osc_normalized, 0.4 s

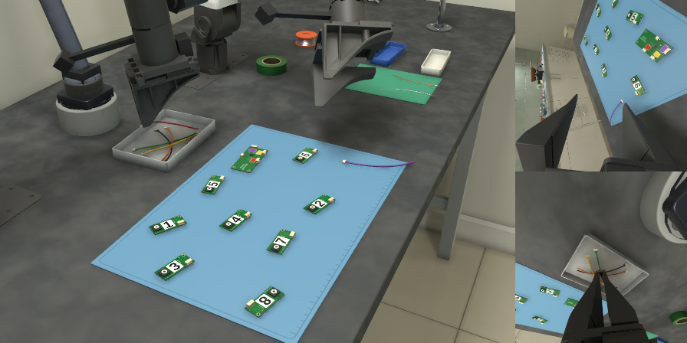R 145 -28 53, 7 11 -99, -76 65 2, 8. L 387 91 109, 38 -73 -56, -33 46 -83, 75. Camera 683 -654 468, -40 74 -54, 88 47 -1

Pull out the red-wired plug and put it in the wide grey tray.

[-0.027, -0.049, -0.217, -0.063, 0.025, -0.016, 1.00, 0.000, 0.000, 0.000, 0.000, 0.000, 0.000, -1.00]
